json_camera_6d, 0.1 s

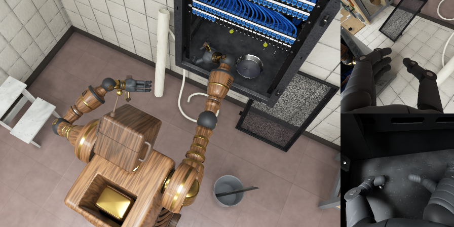R 152 -348 1699, -60 -32 73, 62 -77 16, 46, tips 0 -33 129, 23 102 129, 0 31 130, -23 100 131. L -134 -165 1743, 87 -3 49, -49 -25 84, 26, tips 0 22 145, 23 -21 147, 0 -21 147, -23 -21 147. Camera 2676, -3 -40 -92
{"right": {"position": [0.152, -0.348, 1.699], "rotation": [-0.511, -0.550, -0.661, 0.617, -0.770, 0.164], "gripper": 0.046, "thumb": [0.000, -0.033, 0.129], "index": [0.023, 0.102, 0.129], "middle": [0.000, 0.031, 0.130], "ring": [-0.023, 0.100, 0.131]}, "left": {"position": [-0.134, -0.165, 1.743], "rotation": [-0.095, 0.969, 0.229, -0.487, -0.246, 0.838], "gripper": 0.026, "thumb": [0.000, 0.022, 0.145], "index": [0.023, -0.021, 0.147], "middle": [0.000, -0.021, 0.147], "ring": [-0.023, -0.021, 0.147]}}

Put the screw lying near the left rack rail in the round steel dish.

{"right": {"position": [0.161, -0.345, 1.697], "rotation": [-0.521, -0.550, -0.653, 0.615, -0.772, 0.161], "gripper": 0.046, "thumb": [0.000, -0.033, 0.129], "index": [0.023, 0.102, 0.130], "middle": [0.000, 0.031, 0.130], "ring": [-0.023, 0.103, 0.129]}, "left": {"position": [-0.134, -0.165, 1.743], "rotation": [-0.095, 0.969, 0.229, -0.487, -0.246, 0.838], "gripper": 0.026, "thumb": [0.000, 0.023, 0.145], "index": [0.023, -0.021, 0.147], "middle": [0.000, -0.021, 0.147], "ring": [-0.023, -0.021, 0.147]}}
